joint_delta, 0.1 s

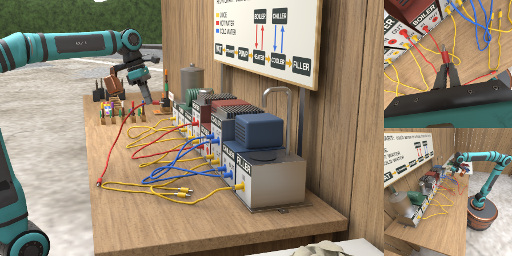R joints -22 -15 104 -15 79 -129, 531 128 246, 28 -15 -95, -47 -88 1, 8. Base. Camera 180 -1419 536, 31 92 -24, 95 -32 -1

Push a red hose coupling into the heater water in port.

R464548500514430444492 B500500500
